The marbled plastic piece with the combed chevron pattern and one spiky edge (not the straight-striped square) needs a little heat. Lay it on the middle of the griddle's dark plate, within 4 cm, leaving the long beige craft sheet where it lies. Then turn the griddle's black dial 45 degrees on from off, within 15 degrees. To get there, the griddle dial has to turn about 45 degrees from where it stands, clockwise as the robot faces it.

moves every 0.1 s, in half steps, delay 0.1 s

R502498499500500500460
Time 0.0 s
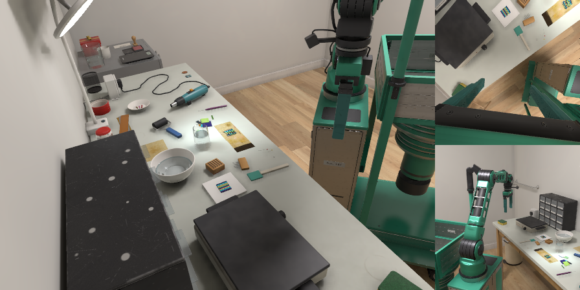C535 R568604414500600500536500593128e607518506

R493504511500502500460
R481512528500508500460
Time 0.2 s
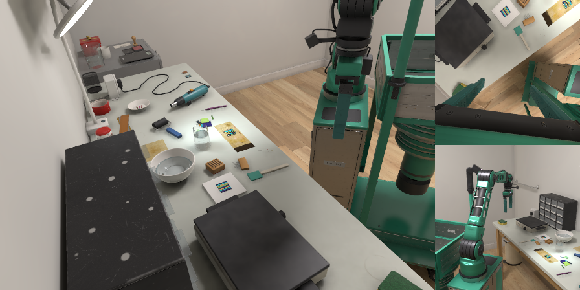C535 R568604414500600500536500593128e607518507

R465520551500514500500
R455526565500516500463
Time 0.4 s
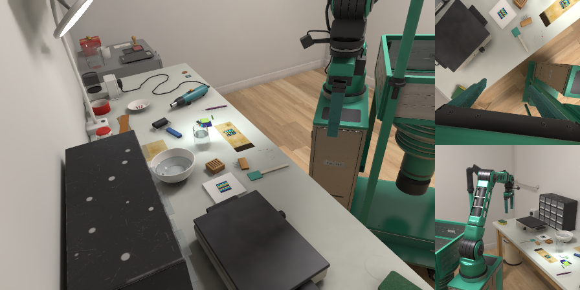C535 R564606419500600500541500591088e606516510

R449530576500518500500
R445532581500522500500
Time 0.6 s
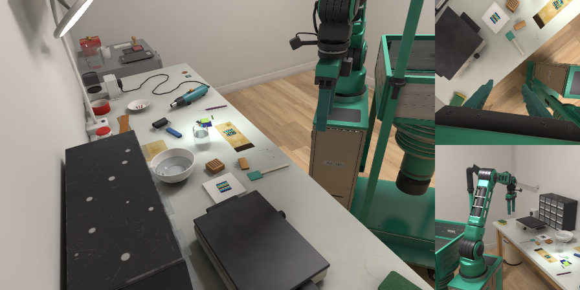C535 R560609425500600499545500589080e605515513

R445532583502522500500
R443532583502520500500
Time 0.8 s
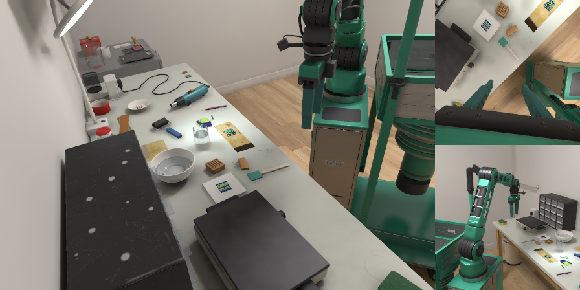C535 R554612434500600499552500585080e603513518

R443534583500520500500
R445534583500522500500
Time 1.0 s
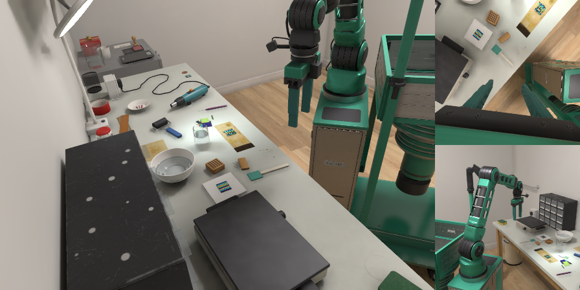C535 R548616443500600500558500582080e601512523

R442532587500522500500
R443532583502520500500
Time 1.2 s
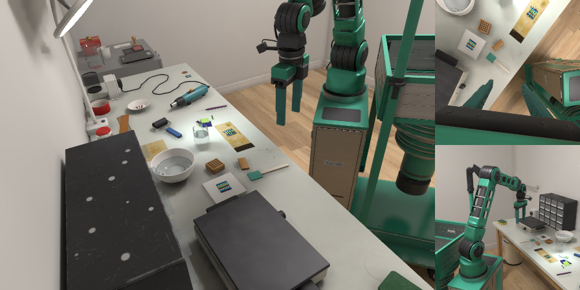C535 R540620454500600499566500575080e599510529

R443534583502522500500
R442534585500522500500e473504516
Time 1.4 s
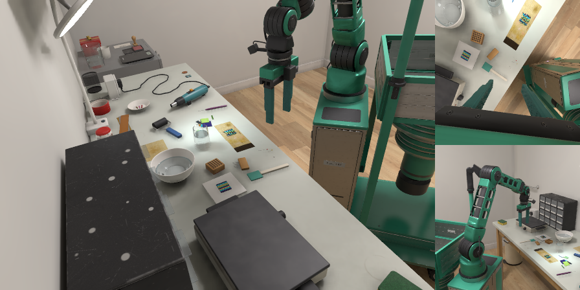C535 R536623460500600500570500572080e598510530

R442532585500522502500e471504516
R446532579501520502500e466508514
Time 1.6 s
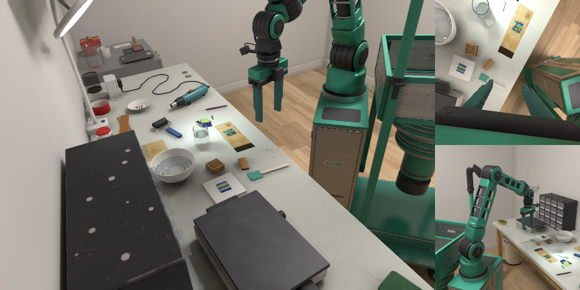C535 R528628471500600499577500564080e597509534

R443534583502520500500e458512512
R443536583500520500500e454514510
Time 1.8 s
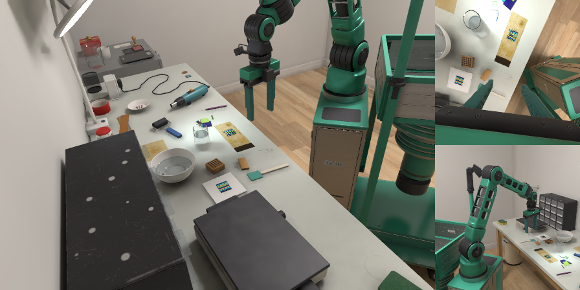C535 R522631480500600500581500558080e594510536

R445536583500522500500
R446538579500522500500
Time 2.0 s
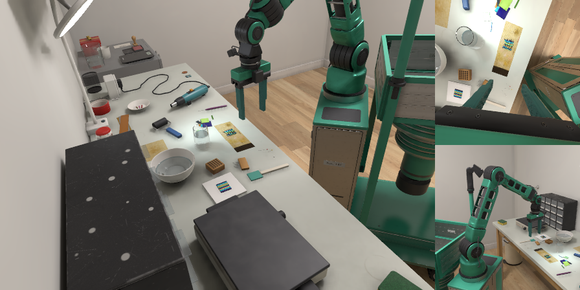C535 R516635489500600500586500552080e591510537

R446544579500520500500
R449548576502520500500
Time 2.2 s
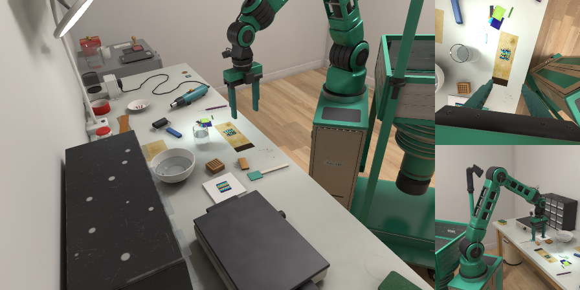C535 R510640497501600500589500545080e587511538

R451550573501516502500
R461550558
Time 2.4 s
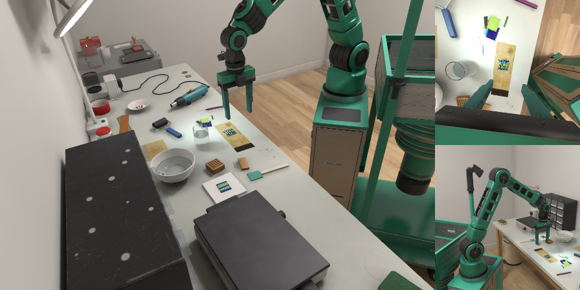C535 R505645505500600500592500540080e583513539

R470542546
R478534530
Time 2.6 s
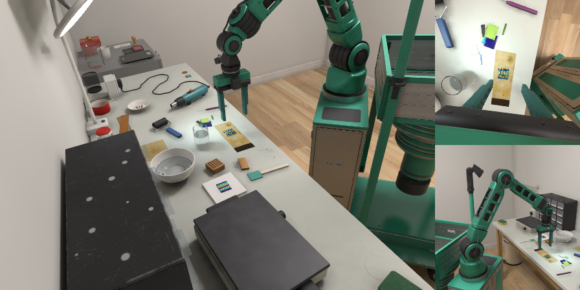C535 R502649510500600500592500539080e581514539

R490520514
R497510505500500500500
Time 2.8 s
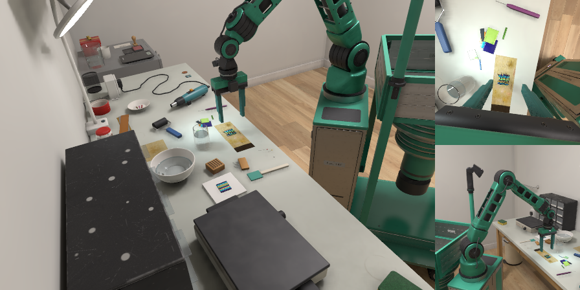C535 R500653512500600500592500539080e578516539

hold
hold
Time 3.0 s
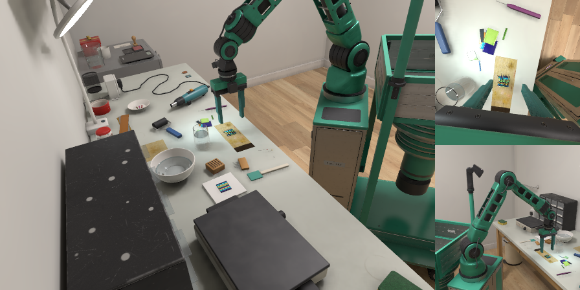C535 R500653513500600500592500539080e577516539

hold
hold
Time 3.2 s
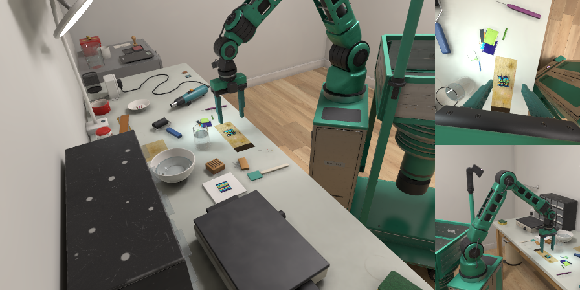C535 R500653513500600500592500539080e577516539

hold
R504496499
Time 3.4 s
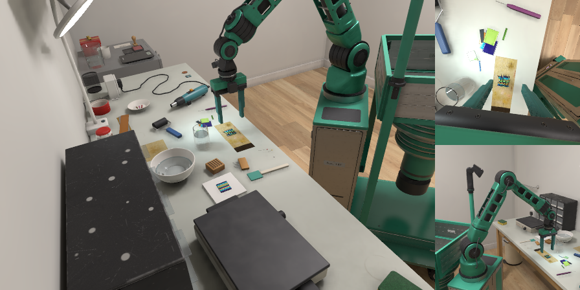C535 R500653513500600500592500539080e577516539

hold
hold
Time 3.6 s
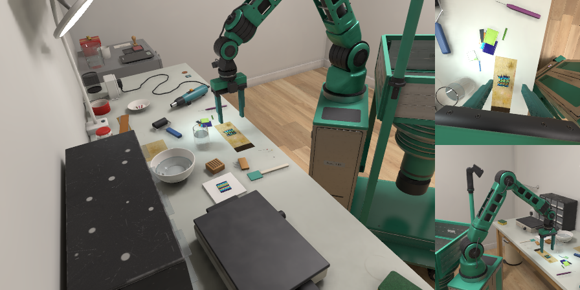C535 R500653513500600500592500539080e577516540

R502498499
hold
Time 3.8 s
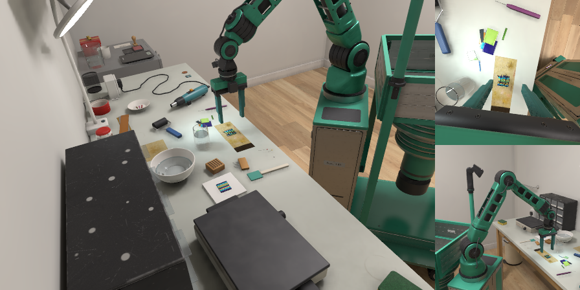C535 R500653513500600500592500539080e577516540

R502498499500500500472
R499508494
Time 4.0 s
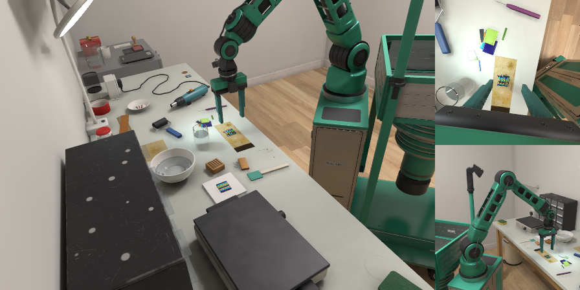C535 R500653513500600500592500539080e577516540

R497526487500502500500
R494542484
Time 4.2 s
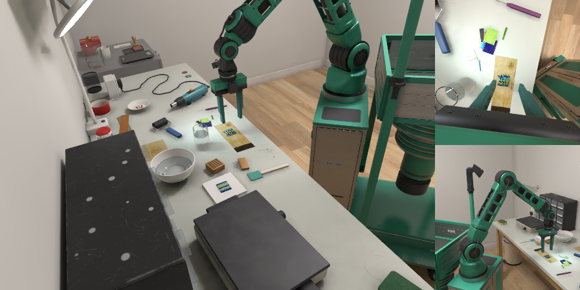C535 R500654512500600500592500539052e577516539

R494548484500502500500
R497546489
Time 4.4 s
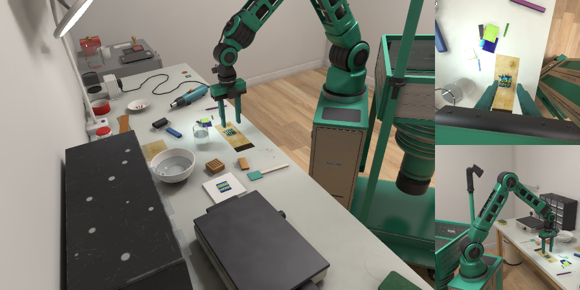C535 R499659510500600500592500538052e574518538

R499538494
R500526498
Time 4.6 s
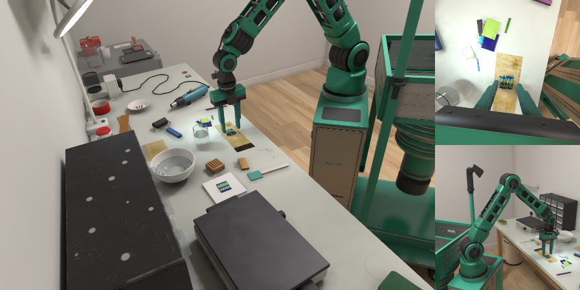C535 R498665509501600500593499538052e569522536

R500520498
R500510498
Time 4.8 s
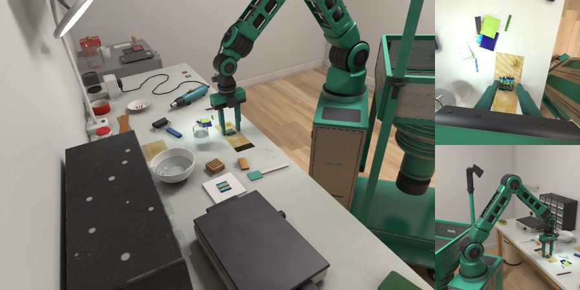C535 R498667509500600500593500538052e569522535

hold
hold
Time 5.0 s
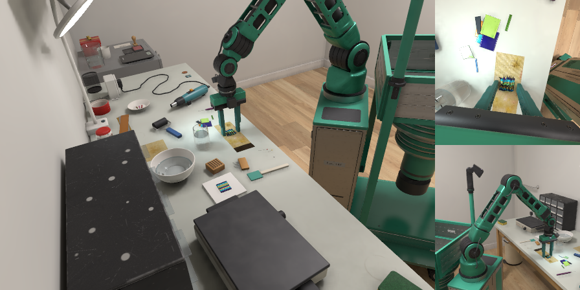C535 R498667509500600500593500538052e568522535

hold
R504502499
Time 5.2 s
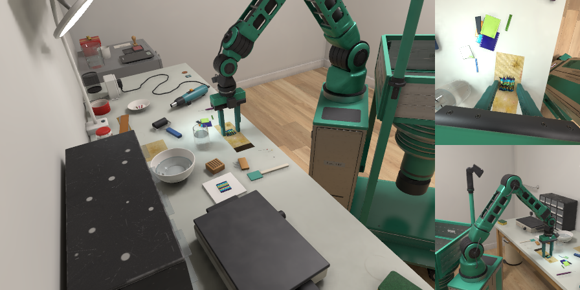C535 R498667509500600500593500538052e568522535

R504498499
R504496499
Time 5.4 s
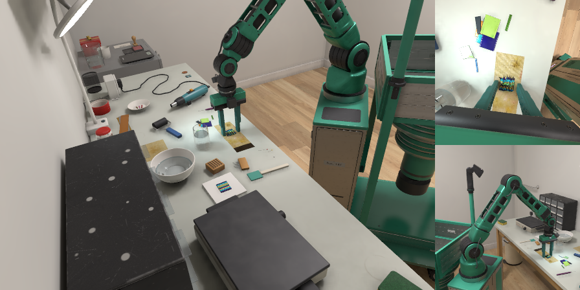C535 R498667509500600500593500538052e568522535

R502496500500500500490
R502496500500500500481
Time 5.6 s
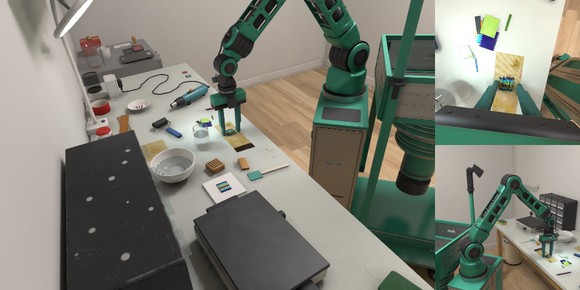C535 R498667509500600500593500538052e569522535

hold
hold
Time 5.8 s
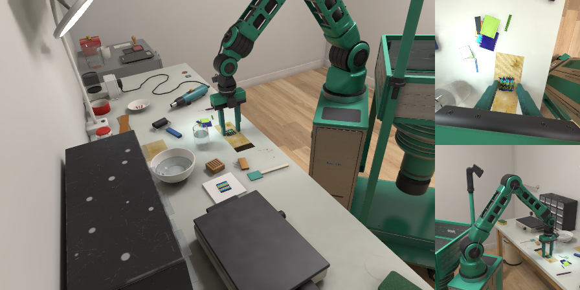C535 R498667509500600500593500538052e569522535

hold
hold
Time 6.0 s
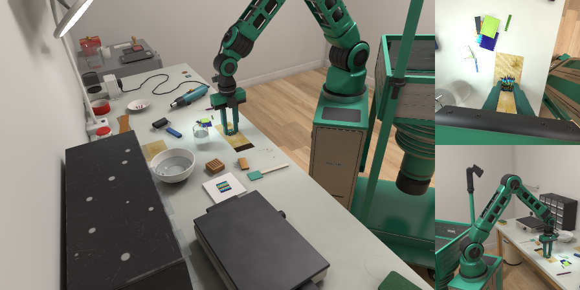C535 R498667509500600500593500538033e569522535

R500498498500500500497
hold
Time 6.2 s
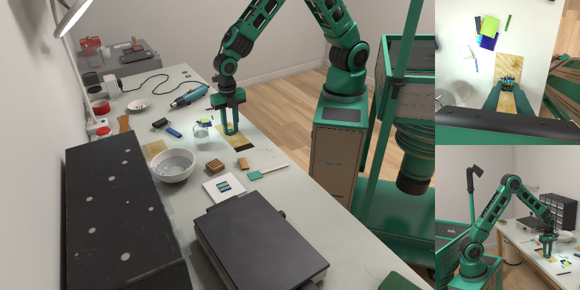C535 R498667509500600500593500538031e569522535

hold
hold
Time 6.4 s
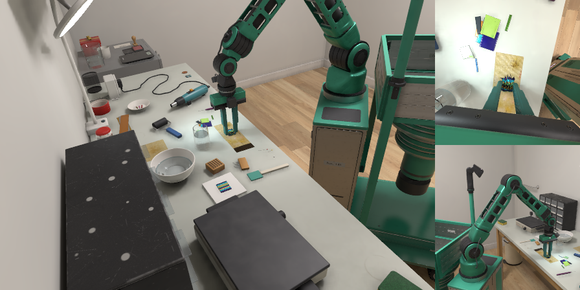C535 R498667509500600500593500538031e568522535

R502500499500500502517
hold
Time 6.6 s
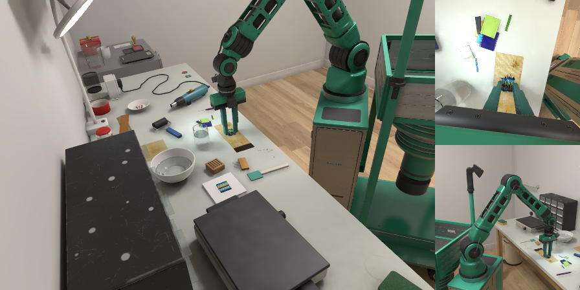C535 R498667509500600500593500538031e569522535

hold
R502498500
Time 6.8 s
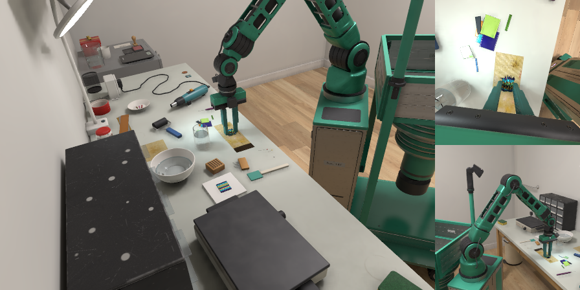C535 R498667509500600500593500538048e569522535

hold
hold
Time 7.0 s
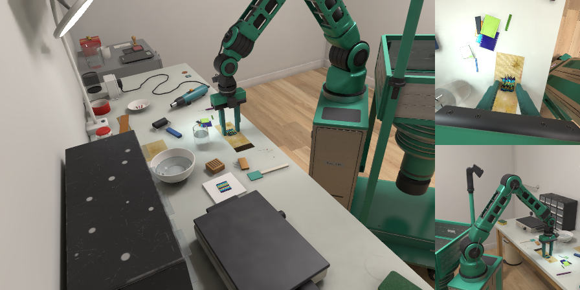C535 R498667509500600500593500538048e569522535

hold
R502500499
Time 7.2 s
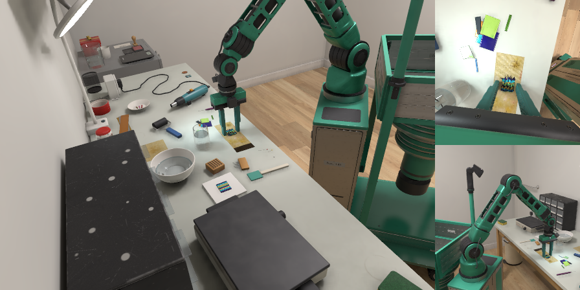C535 R498667509500600500593500538048e569522535

hold
hold
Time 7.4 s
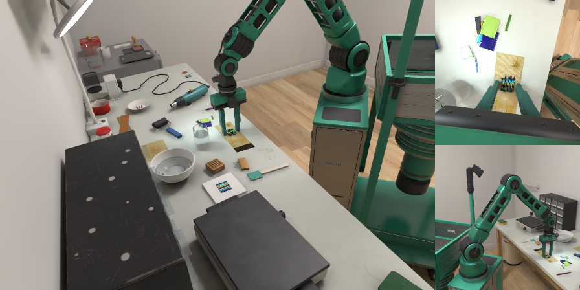C535 R498667509500600500593500538048e569522535

R502498499500502500485
hold
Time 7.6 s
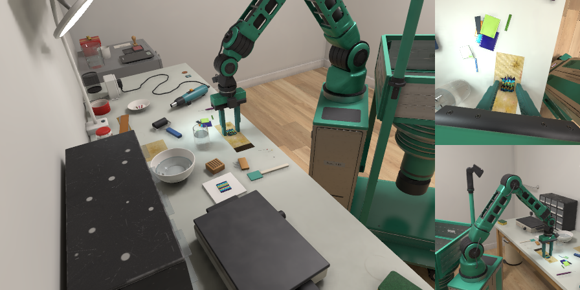C535 R498667509500600500593500537048e569522535

hold
hold
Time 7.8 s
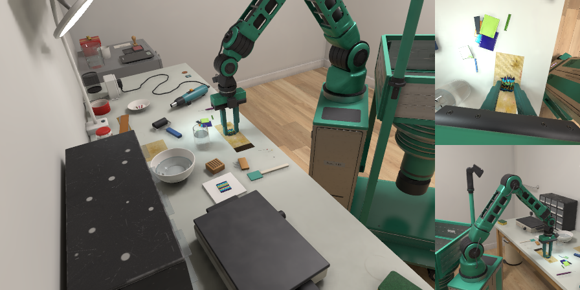C535 R498667509500600500593500537033e569522535

hold
hold
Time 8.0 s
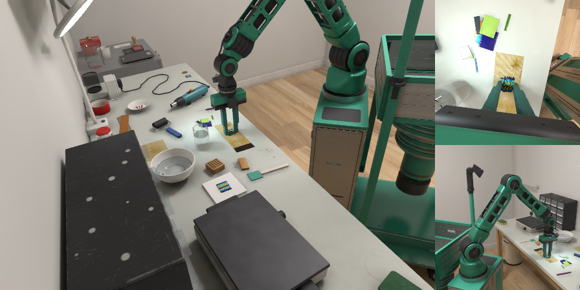C535 R498667509500600500593500537033e569522535

R500488500
R500476498
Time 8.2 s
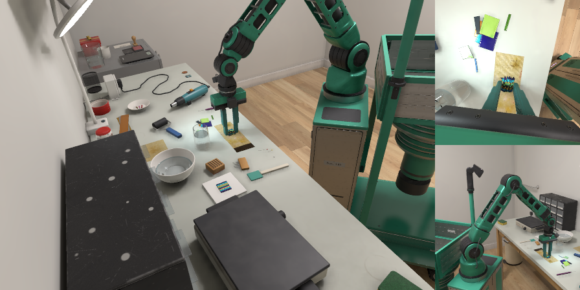C535 R498666509500600500593500537033e569522536

R503456495
R505446489
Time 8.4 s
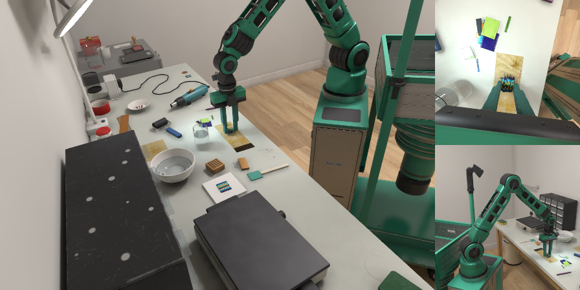C535 R498663509500600500593500537033e571520536

R504444484e505498497
R502454484
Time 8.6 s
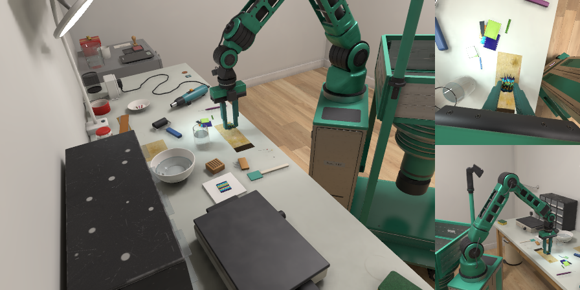C535 R498657507500600499593501537033e574518537

R503470488
hold
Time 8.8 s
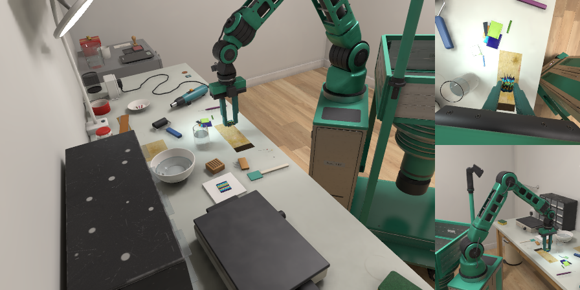C535 R498654506500600500593501537033e575518536

R502498499
hold
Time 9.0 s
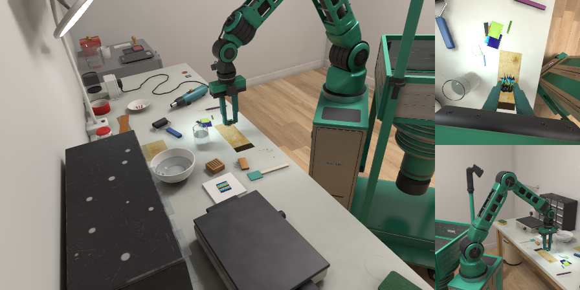C535 R498653506500600500593500537033e576517537

R503496497502498500500
R503482480501488502500
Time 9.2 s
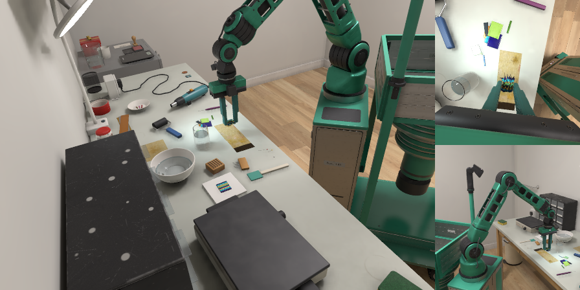C535 R499653506500600500593500537033e576517537

R504466460501476504500
R507456444501468506500
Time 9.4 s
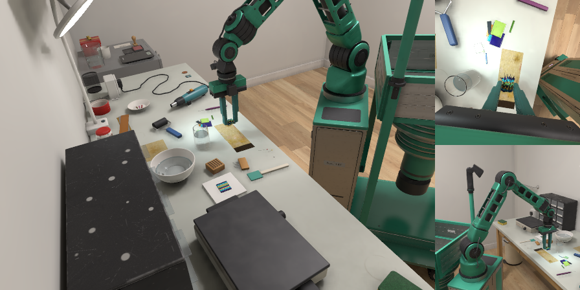C535 R499650502498600500590502544033e578517535

R508454434501462506500
R507458428500462508500
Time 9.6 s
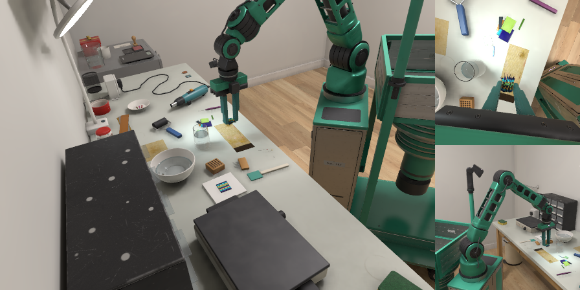C535 R499645496496600500583503556033e581516534

R509462422500460508500
R510470418500460508500
